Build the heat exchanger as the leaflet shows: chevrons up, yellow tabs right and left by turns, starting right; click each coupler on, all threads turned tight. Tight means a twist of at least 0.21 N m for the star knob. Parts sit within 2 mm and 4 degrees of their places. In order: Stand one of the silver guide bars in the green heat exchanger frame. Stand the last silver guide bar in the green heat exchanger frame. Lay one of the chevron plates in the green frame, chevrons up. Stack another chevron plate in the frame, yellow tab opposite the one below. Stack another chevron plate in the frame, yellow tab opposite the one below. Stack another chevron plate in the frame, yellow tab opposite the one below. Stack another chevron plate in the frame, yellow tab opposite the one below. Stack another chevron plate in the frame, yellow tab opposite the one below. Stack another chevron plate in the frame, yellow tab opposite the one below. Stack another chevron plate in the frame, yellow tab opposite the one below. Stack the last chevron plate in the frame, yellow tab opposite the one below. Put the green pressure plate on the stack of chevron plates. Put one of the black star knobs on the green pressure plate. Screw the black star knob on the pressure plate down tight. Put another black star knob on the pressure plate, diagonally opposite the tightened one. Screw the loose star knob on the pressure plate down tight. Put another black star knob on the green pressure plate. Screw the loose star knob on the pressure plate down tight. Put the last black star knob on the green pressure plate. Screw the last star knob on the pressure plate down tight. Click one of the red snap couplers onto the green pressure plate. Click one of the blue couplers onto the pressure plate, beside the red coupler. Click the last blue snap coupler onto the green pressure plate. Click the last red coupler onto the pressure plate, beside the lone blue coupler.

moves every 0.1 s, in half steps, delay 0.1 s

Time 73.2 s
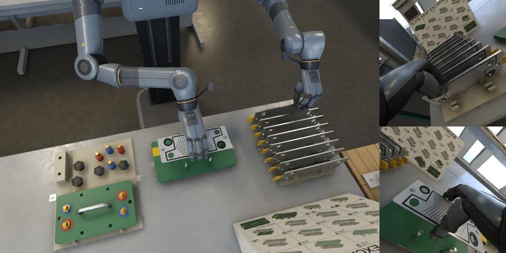C559 R510678340507599488522487403086t516496624i528599624m506597625r483600621e417652400 L604679383492599489475509596000t517461623i524446625m506446624r487460564e584640499

Lr500500497
Lr500500497
hold
Lr500499497
hold
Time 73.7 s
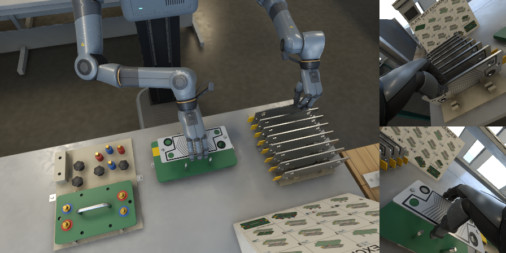C559 R510678340507599488522487403086t516496624i528599624m506597625r483600621e417652400 L604679383492599489475509596000t517461623i524446625m506446624r487459559e584640499

hold
Lr500499499
hold
R499496502
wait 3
R499510502 L501498498
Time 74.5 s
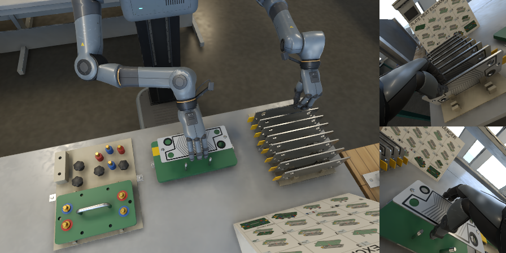C559 R510678340507599488522487403086t516496624i528599624m506597625r483600621e417652400 L604679383492599489475509596000t517461623i524446625m506446624r486458557e584640499

R499522502 L502496494
R499536502 L502480494
R499542502501500498500 L501464498
R499538502507500500500 L500444500
R500530500512500504500 L497430500
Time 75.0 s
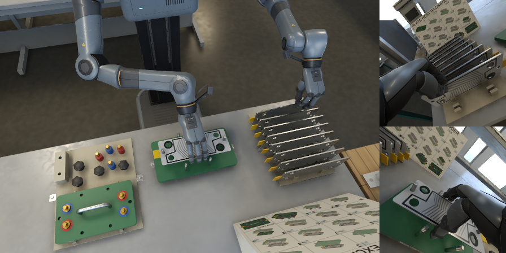C559 R510685340508599489522487403086t516496624i528599624m506597625r483600621e416653402 L605676382492599489475509596000t517461623i524447625m506446624r486458557e585639498

R500520500512500504500 L490414497t505472487m500513493r500499499
R500514500510500503500 L482406494499498502500
R500506500506500502500 L474406491495494506500
Rt501510502i500491502m500497500 L473416490489488512500
Rt500503501i500497501m500499500r500499500 L480446487484482518500
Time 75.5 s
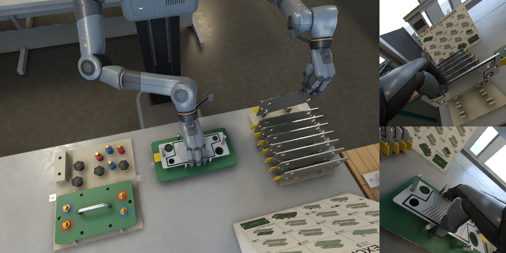C559 R510690340505600498522497403086t516496624i528599624m506597625r483600621e419653402 L601654381491599487472510596000t517461623i524447625m506447624r486457556e589633496

Rt500499500i500501500m500501500r500501500 L488476486482478521500
Ri500501500m500501500r500502500 L491490486479476522500
R500494500t500501500i500501500m500502500r500502500 L494492485479476522500
R497470500t500499500i500501500m500502500r500503500e498490489 L492492487478476523500
R498442499t500496499i500502500m500507500r500505500e499484482 L490492487478476523500
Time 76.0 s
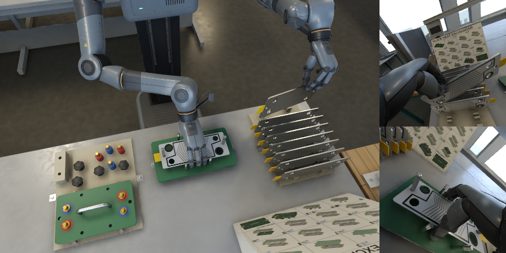C559 R510690340505600498522497403092t516492623i529602624m506600625r483602621e419653402 L597646376478592468451518585000t517461623i524447625m506447624r486457556e585640496

R503414500501502498500t500495499i500504500m500507500e506480479 L490492487479476522500
R507398500502502497500i500504499e514478478 L491492486479476522500
R524396501502506487500e524480481 L489492484479476522500i499518492m500512494
R542410501505510476500t501499500i500501500 L489494484479476522500
R556430502507512470500t501499500 L491492486479474522500
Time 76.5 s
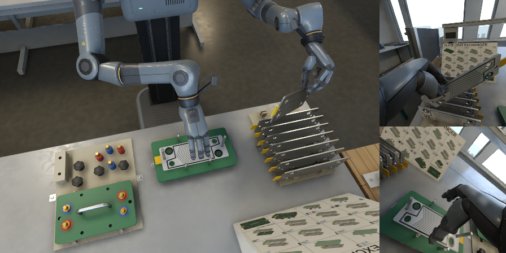C559 R512668340510600499520497402096t516488622i529605624m506607625r482607621e421648397 L594643371470578445430521568000t517461623i524447625m506447624r486457556e576652494

R562446501505514466500 L490494487478474523500
R563456502506516465500e533496502 L488494486478476523500
R563458502506516465500e524486491 L486494485479476522500
R563458502505514464500e521482488 L488492483479476522500
R563458502505516464500e520480487 L488492483479476522500
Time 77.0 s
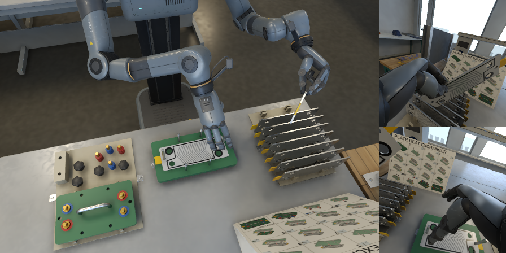C559 R529652341539592502506499400096t517487622i529606623m506607625r482607621e431646395 L591641367471559425412515546000t517461623i524447625m506447624r486457556e562664489

R562456504506516465500e516472482 L486494485479476522500
R564458505506514465500e514470481 L486494485477476520500
R563458502506514462500e518470483 L488494483479476522500e442518474
R563458502506516462500e522468484 L488494483479474522500e463510483
R565458503506516465500e525466486 L488494483479474522500e472506487
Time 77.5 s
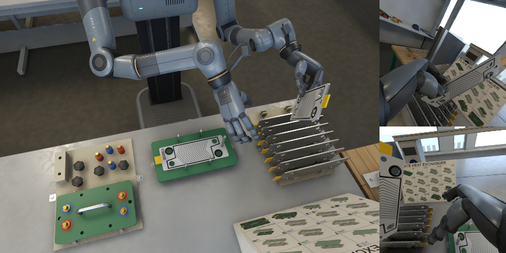C559 R548640341567574499493505400096t517487622i529606623m506607625r482607621e436639391 L588638362480537410403503523000t517461623i524447625m506447624r486457556e544671480

R566460505506516465500e530466487 L486494482478476523500e474506485
R566458505505514464500e535472496 L485494484478476523500e476504482
R565458503505514464500e546488509 L485494484479476522500e479502482
R564458505506516465500e556496522 L488494486482480517500e488500483
R564460505506516465500e559498529 L493494490486486512500e497500488
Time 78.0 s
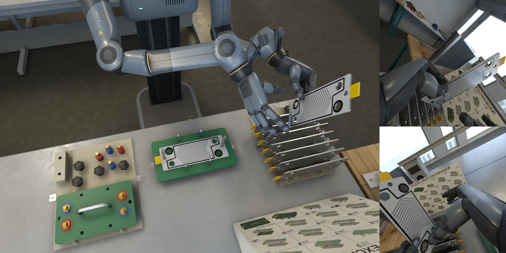C559 R566629342587548491482514403096t517487622i529606623m506607625r482607621e445631389 L585636357496517401401485501000t517461623i524447625m506447624r486457556e538672476

R555468506504512471500e549494524 L496496495491492508500e502500494
R539476504504510478500e535488513
R519486502502506487500e518488503
Lt506472486i498519491m500511494
R500500500
